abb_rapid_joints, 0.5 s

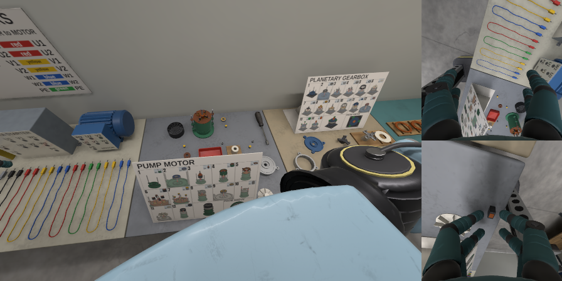R joints 58 114 -144 127 -116 11 16, 46 -333 24, 4 34 -94, -99 11 0, 24, tips 19 -20 131, 19 20 131, -19 21 131, -19 -21 131. L joints 136 82 -123 112 -80 100 29, 398 383 354, 0 0 -100, 100 0 0, 112, tips 19 66 131, 19 -66 131, -19 -66 131, -19 66 131. Torso joints 849. Base. Head -26 57. Camera 113 -30 685, 49 -24 -84, -43 -90 0
T_ROB_R: MoveAbsJ [58.4,114.2,-144.5,127.2,-116.1,11.4,16.3], vmax, fine, tool0;
T_ROB_R: g_MoveTo 24.4;
T_ROB_R: Set_thumb [18.5,-20.3,130.7];
T_ROB_R: Set_index [18.6,20.2,130.8];
T_ROB_R: Set_middle [-18.6,20.9,131.4];
T_ROB_R: Set_ring [-18.6,-20.7,131.1];
T_ROB_L: MoveAbsJ [136.1,82.2,-123.1,112.4,-79.9,99.6,29.3], vmax, fine, tool0;
T_ROB_L: g_MoveTo 111.7;
T_ROB_L: Set_thumb [18.6,66.1,131.0];
T_ROB_L: Set_index [18.6,-66.1,131.0];
T_ROB_L: Set_middle [-18.6,-66.1,131.0];
T_ROB_L: Set_ring [-18.6,66.1,131.0];
Set_torso [848.6];
Set_base [0.0,0.0,0.0];
Set_head [-25.8,57.3];

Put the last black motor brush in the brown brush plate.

T_ROB_R: MoveAbsJ [58.4,114.3,-144.5,127.2,-116.1,11.4,16.3], vmax, fine, tool0;
T_ROB_R: g_MoveTo 10.9;
T_ROB_R: Set_thumb [18.5,-13.0,130.7];
T_ROB_R: Set_index [18.6,13.3,130.8];
T_ROB_R: Set_middle [-18.6,10.5,130.4];
T_ROB_R: Set_ring [-18.6,-12.0,131.1];
Set_head [-25.6,57.3];
